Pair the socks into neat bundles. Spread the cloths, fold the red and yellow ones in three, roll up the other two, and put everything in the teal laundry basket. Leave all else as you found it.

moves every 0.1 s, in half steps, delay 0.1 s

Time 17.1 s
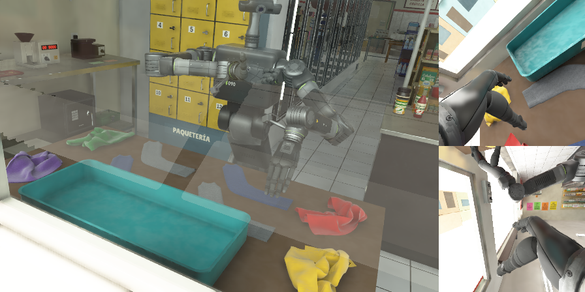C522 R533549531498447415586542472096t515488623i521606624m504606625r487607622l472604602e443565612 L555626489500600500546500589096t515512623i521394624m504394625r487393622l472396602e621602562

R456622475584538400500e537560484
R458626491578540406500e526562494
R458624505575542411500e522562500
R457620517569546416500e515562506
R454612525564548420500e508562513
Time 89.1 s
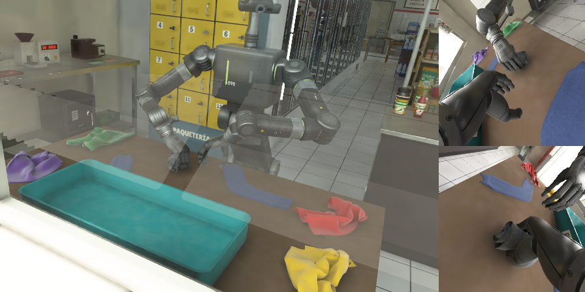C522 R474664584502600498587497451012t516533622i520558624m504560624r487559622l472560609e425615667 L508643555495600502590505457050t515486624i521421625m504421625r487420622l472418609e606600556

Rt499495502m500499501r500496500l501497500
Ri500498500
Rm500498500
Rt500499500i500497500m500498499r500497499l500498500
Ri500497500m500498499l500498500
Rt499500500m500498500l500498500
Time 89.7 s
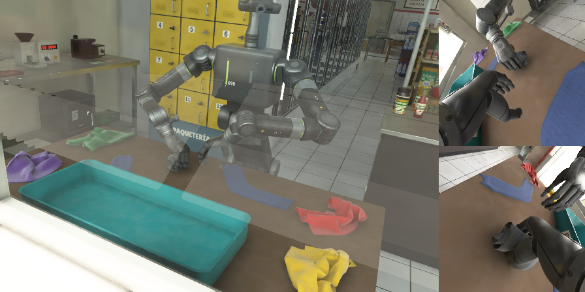C522 R474663584502600498587497451016t515528624i521559626m504559625r487553622l472555609e425615667 L508643555495600502590505457050t515486624i521421625m504421625r487420622l472418609e606600556

hold
Ri500497499
Rr501498500l500499500
R499502502t500501500m500498499
hold
hold
Rm500499500
hold
hold
hold
Rl500499500
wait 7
R499484502500502500500 L500496500500498500500
R499464502500504500500 L500492500500496500500
R497442498500508500500 L500486500500492500500
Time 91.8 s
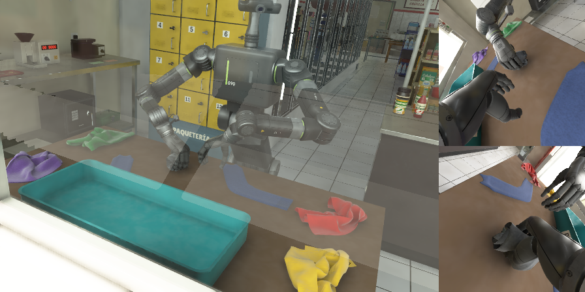C522 R474663584502600499587497451015t516527624i521557625m504557626r488552622l472552609e425614667 L508643555495600502590505457050t515486624i521421625m504421625r487420622l472418609e607600556

R495430497501512498500 L500484500500488500500
R488428492501520498500 L498484499500480500500
R482434488498528499500 L496484499500472500500
R473440482497532498500 L493484500498466499500
R464442475497534498500 L488484499498466499500
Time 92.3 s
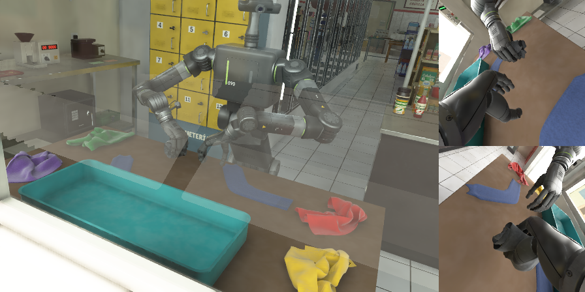C522 R472647582503600498579497438015t516527624i521557625m504557625r488551622l472552609e422609667 L508640554495600502595505471050t515486624i521421625m504421625r487420622l472418609e608598556

R455446470497534498500 L486484500500466500500
R451450465497534498500 L483486500500466500500
R448456462497534498500 L481486499500466500500
R448462460497534498500i500498500 L481486499500466500500
R449470461498534499500 L481488499500466500500
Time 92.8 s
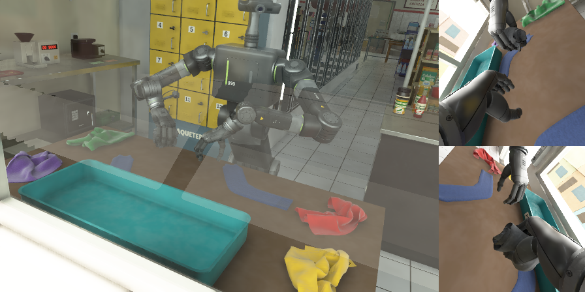C522 R460634573504600494556493418015t515527624i521557625m504557625r488551622l472552609e419605666 L504637553496600500600504501050t515486624i521421625m504421625r487420622l472418609e607599556

R452478460497534498500 L483490500499466497500
R452486460496534499500t500503500i500497500m500499500r500498499 L484492502499466497500
R455490460493534500500 L484492502500466500500
R455492460492534502500i500497499 L483494503500468500500
R455492460492534502500t500504500i500497499m500498500r500498500l500499500 L483494503500468500500
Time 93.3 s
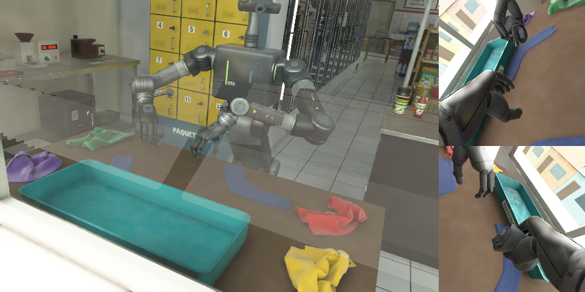C522 R447629563503599490528490405015t515526625i521556626m504556626r488551622l472552609e419604663 L499635553497600499595503532050t515486624i521421625m504421625r487420622l472418609e601601555

R456492458492532502500 L482494505500466500500
R454492454493532500500t500505499l500498500 L482494505500466500500e460506499
R452494453494534501500i500497499m500498499r500498500 L481494504500468500500
R453494451493534503500t501505499 L481492504500468500500
R454496450492534502500 L481494507500466500500
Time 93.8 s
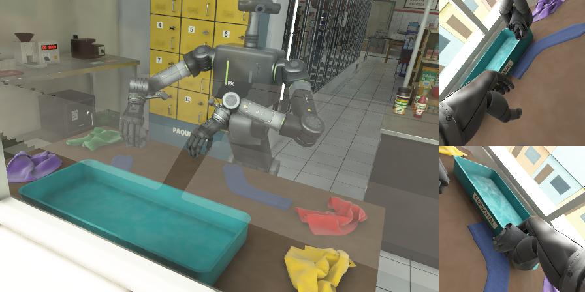C522 R434627551499599484499484401013t514527625i521555626m504555626r487550622l472550609e421605657 L494633553497600498581503558050t515486624i521421625m504421625r487420622l472418609e592603555

R453494449492534502500r500498499 L481496507498466499500
R451494448492534502500 L478498507498466499500
R451496448492532502500 L478496507500468500500
R456496451494530501500 L481496507500472500500
R463496455494526501500 L484496506500474500500
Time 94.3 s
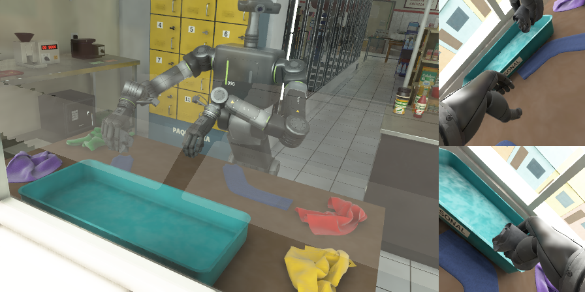C522 R420627537493597479470477407013t514527625i521555626m504555626r487548622l472550609e426605646 L488633555498600498560503580050t515486624i521421625m504421625r487420622l472418609e578606558

R474496468494520501500 L488498504500480500500
R481498478496514502500 L492498504500486500500
R491496489499508502500 L498498503
hold
hold
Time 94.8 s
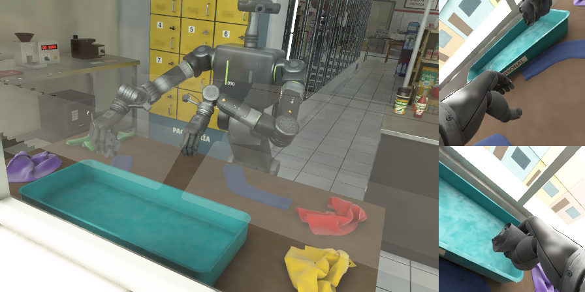C522 R413627529489597477456475414013t514527625i521555626m504554626r487548622l472550609e431604638 L485633556499600498546503589050t515486624i521421625m504421625r487420622l472418609e571607560

R503498502499500502500 L502498501500500500500
hold
hold
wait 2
R503496499 L504498501
R503494499
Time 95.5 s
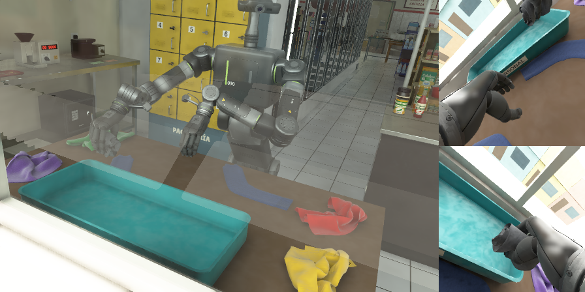C522 R413627529488597477456474414013t514527625i521555626m504554626r487548622l472550609e431604638 L485633556499600498546503589050t515486624i521421625m504421625r487420622l472418609e571607560

hold
R504496501
hold
hold
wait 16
B502500500
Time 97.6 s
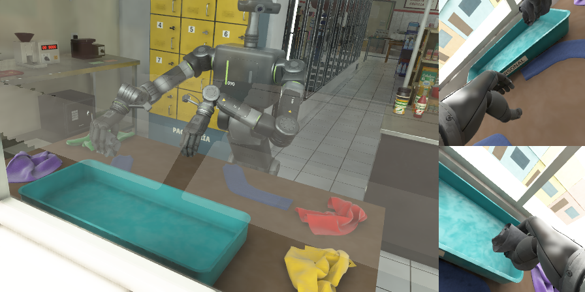C522 R413627528488597477456474414013t514527625i521555626m504554626r487548622l472550609e431604637 L485633555499600498546503589050t515486624i521421625m504421625r487420622l472418609e571607560

B503500500
B505500500
B506500500
B508500500
B508500500
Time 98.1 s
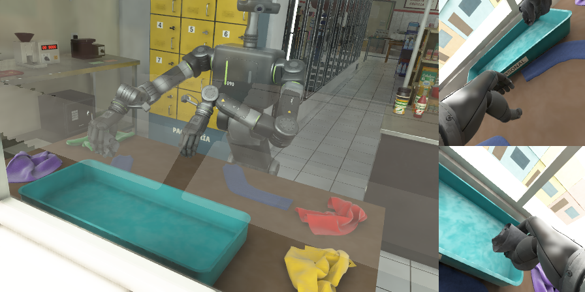C522 R412627526488597477455474414013t514527625i521555626m504554626r487548622l472550609e430604636 L484633553499600498546503589050t515486624i521421625m504421625r487420622l472418609e570607558

B509500500
B510500500
B511500500
B511500500
B510500500
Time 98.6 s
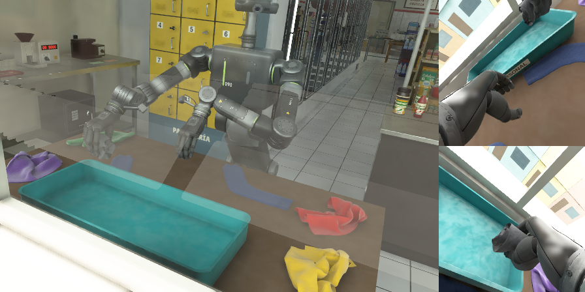C522 R409627522488597477456474414013t514527625i521555626m504554626r487548622l472550609e428604631 L481633549499600498546503589050t515486624i521421625m504421625r487420622l472418609e568607554

B510500500
L503496502 B509500500
B509500500
B508500500
B507500500
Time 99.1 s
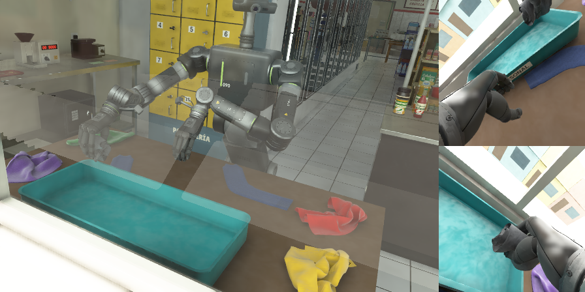C522 R407627517488597477456474414013t514527625i521555626m504554626r487548622l472550609e425604627 L479632544499600498546503589050t515486624i521421625m504421625r487420622l472418609e566607549

B505500500
B504500500
hold
B503500500
B510500500
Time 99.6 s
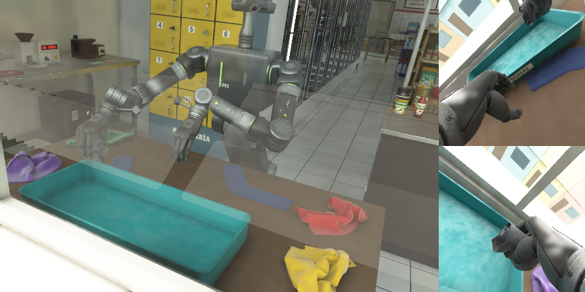C522 R406627515488597477456474414013t514527625i521555626m504554626r487548622l472550609e424604625 L478632542499600498546503589050t515486624i521421625m504421625r487420622l472418609e564607547

B523500500
B531500500
B531500500
B520500500
hold
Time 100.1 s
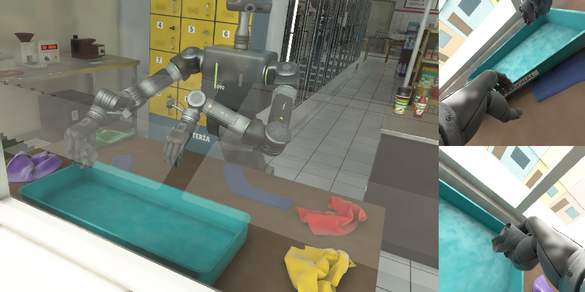C522 R400628503488597478455475414013t514527625i521555626m504554625r487548622l472550609e419604614 L472633530499600498546502589050t515486624i521421625m504421625r487420622l472418609e559607537

hold
hold
hold
hold
hold
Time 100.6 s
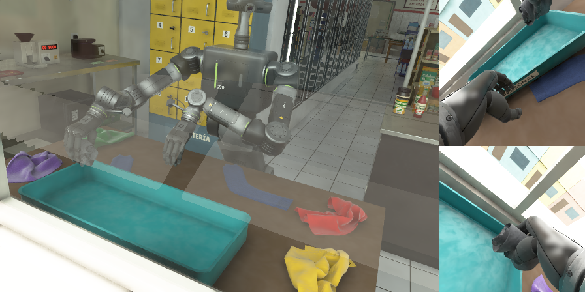C522 R400626505488596477456474414013t514527625i521555626m504554625r487548622l472550609e418604614 L473632532499600497546503589050t515486624i521421625m504421625r487420622l472418609e558607535

hold
hold
hold
hold
hold
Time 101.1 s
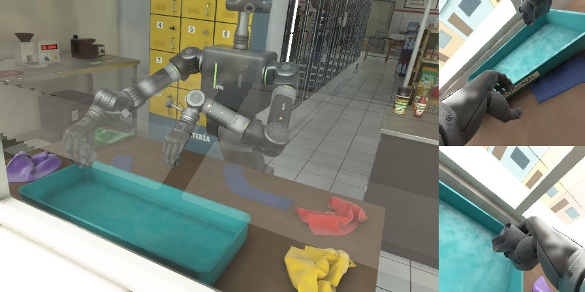C522 R400627504488597477456474414013t514527625i521555626m504554625r487548622l472550609e418604613 L472632531499600498546503589050t515486624i521421625m504421625r487420622l472418609e558607535

hold
hold
hold
hold
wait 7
R498504496
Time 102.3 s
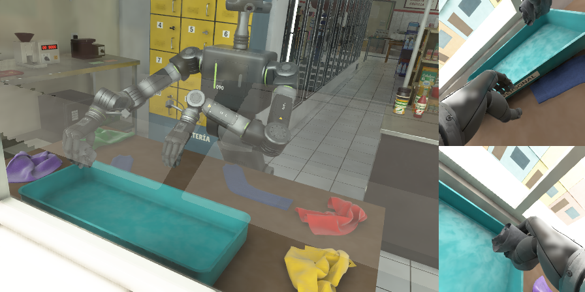C522 R400627504488597477456474414013t514527625i521555626m504554625r487548622l472550609e418604613 L472633531499600498546503589050t515486624i521421625m504421625r487420622l472418609e558607535

R491514489
R485528480503500499500
R482536476
R481540478503500499500
R485542480
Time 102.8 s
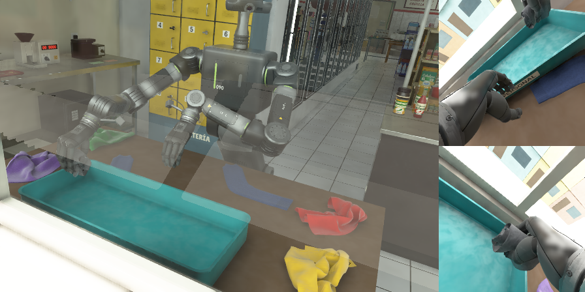C522 R396634500489597479455476414013t514527625i521555626m504554625r487548622l472550609e420603609 L472633531499600498546503589050t515486624i521421625m504421625r487420622l472418609e558607535

R487544484503502499500
R493546486
R496544488503500499500
R497546491503500499500
R497544493503500499500
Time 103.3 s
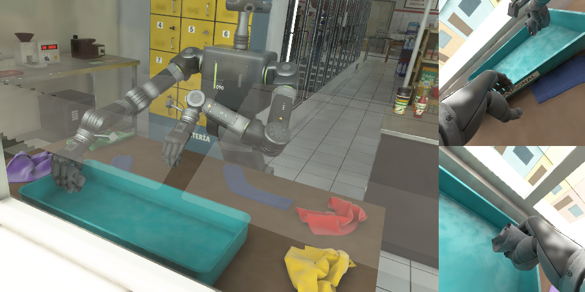C522 R393646495490598481455479413013t514527625i521555626m504554625r487548622l472550609e425603603 L472633531499600498546503589050t515486624i521421625m504421625r487420622l472418609e558607535

R498540496503500499500
R499528497501500498500
R501518498
R502508501
hold
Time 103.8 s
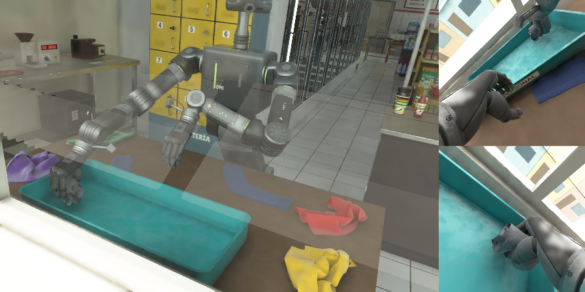C522 R392655494491598483455481413013t514527625i521555626m504554625r487548622l472550609e430602598 L472633531499600498546503589050t515486624i521421625m504421625r487420622l472418609e558607535

hold
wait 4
R501500503
R501504503
R503506502503500499500
R503508502
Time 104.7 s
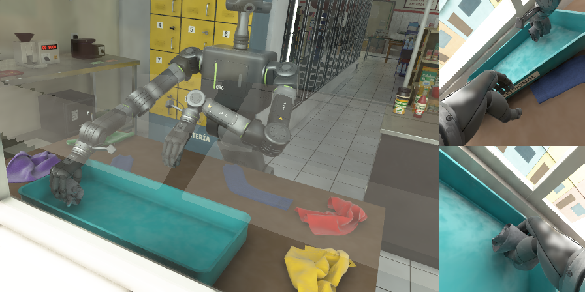C522 R392656494491598483455480413013t514527625i521555626m504554625r487548622l472550609e430602598 L472633531499600498546503589050t515486624i521421625m504421625r487420622l472418609e558607535

R502508501
R501508503500502500500
R502506501
R502508501503500499500
R502508501
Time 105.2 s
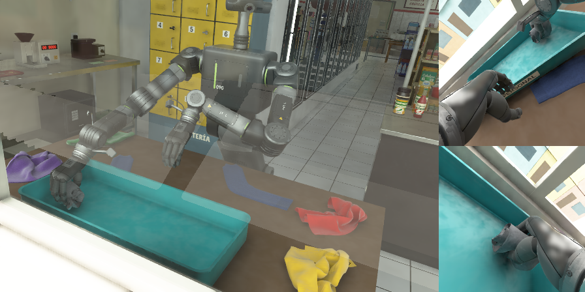C522 R392659494491598484454482413013t514527625i521555626m504554625r487548622l472550609e432601596 L472633531499600498546503589050t515486624i521421625m504421625r487420622l472418609e558607535

hold
hold
hold
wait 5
Rt501504500i500499500m500500501r500501500l500501500
Rt500494501i500511502m500513502r499514503l496512503
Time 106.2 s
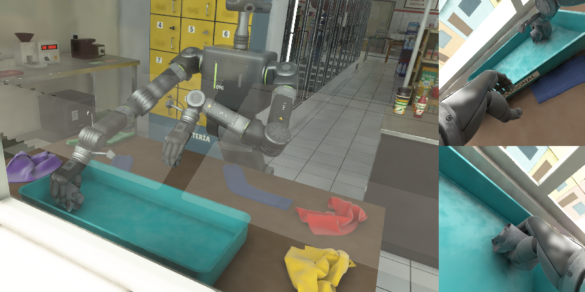C522 R392660494492599485455483413013t514527625i521555626m504554626r487548622l472550609e433600595 L472633531499600498546503589050t515486624i521421625m504421625r487420622l472418609e558607535

Rt500479501i500526502m500528502r498532503l497533502
R503496502t500472499i500536499m500537499r500541500l500539498
Rt501476498i499528498r501528498l503527496
Rt501488498i500516497m500515497r502513498l502512497
Ri500506499m500505499r501508498l502508497
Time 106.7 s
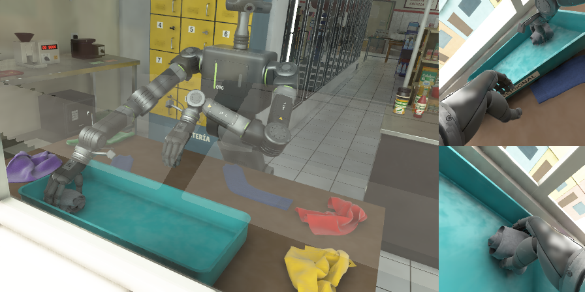C522 R393660494492599485455483413074t515501625i521590627m504591627r486589624l470589609e433600595 L472633531499600498546503589050t515486624i521421625m504421625r487420622l472418609e558607535

hold
hold
Rt500501500
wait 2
R502496504
R502494504
hold
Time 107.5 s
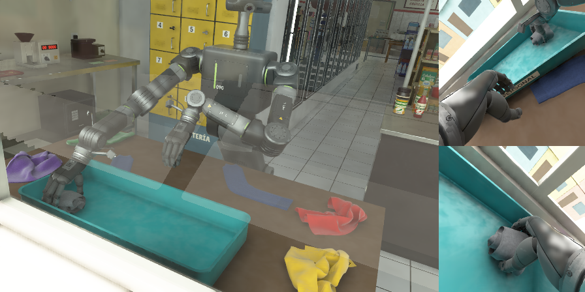C522 R393660494492599485455483413083t515498624i521596626m504596626r487596622l472597606e433600595 L472633531499600498546503589050t515486624i521421625m504421625r487420622l472418609e558607535

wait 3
R503496502
hold
R502496504
hold
hold
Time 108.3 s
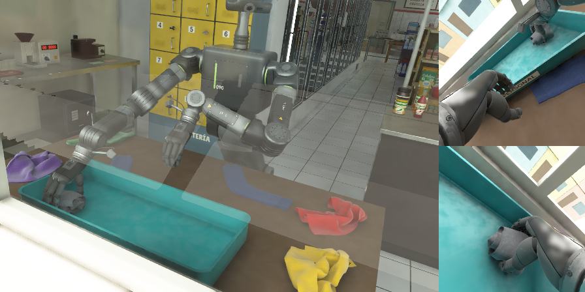C522 R393660494492599485455483413083t515498624i521596626m504596626r487596622l472597606e433600595 L472633531499600498546503589050t515486624i521421625m504421625r487420622l472418609e558607535

R503494502
hold
hold
hold
hold
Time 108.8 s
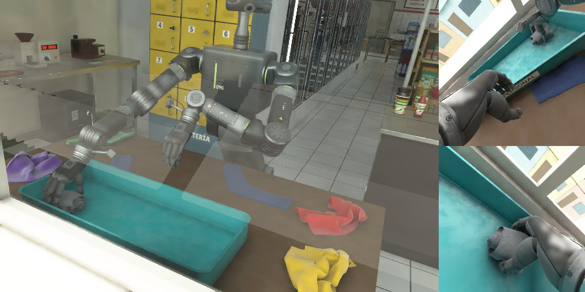C522 R393659494492599485455483413083t515498624i521596626m504596626r487596622l472597606e433601596 L472633531499600498546503589050t515486624i521421625m504421625r487420622l472418609e558607535

R503496502
hold
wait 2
R502486504t500500501
R504476505t500494500i500506500m500506500r500506500l500505498
R504464508498500499500
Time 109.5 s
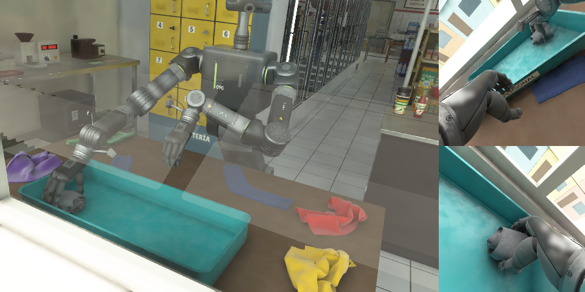C522 R393658495492599485454483413084t515497624i521597626m504596626r487597622l472597606e432601597 L472633531499600498546503589050t515486624i521421625m504421625r487420622l472418609e558607535

R503456509
R505452511
R505450511500498500500
R505450511500496500500l500502499
R505450511500496500500e478490514
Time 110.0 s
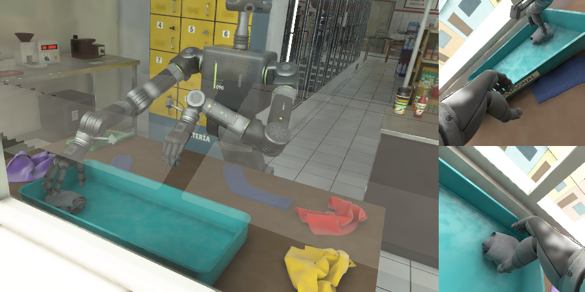C522 R393647497492598485455483412095t515492624i521602625m504602626r487602622l472600605e427602602 L472632531499600498546503589050t515486624i521421625m504421625r487420622l472418609e558607535

R505452511500496500500e478488514
R504452512500496500500
R503458514500496500500
R504462512
R503470509500498500500
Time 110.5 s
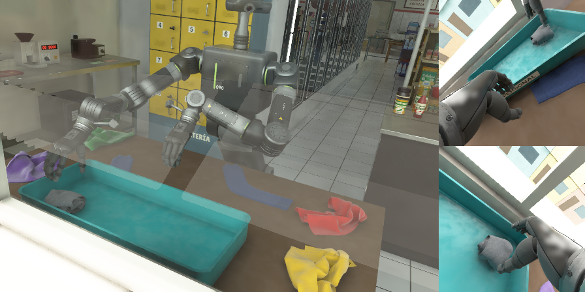C522 R394636499493598484458482411095t515492624i521602625m504602626r487602622l472601604e421600606 L472633531499600498546503589050t515486624i521421625m504421625r487420622l472418609e558607535

R504478505
R502488504
hold
hold
hold
R504494519500496500500t500507501i500496500m500495500r500495500l500496502 L501498503500506500500t500495500i500504500m500505500r500505500l500505500
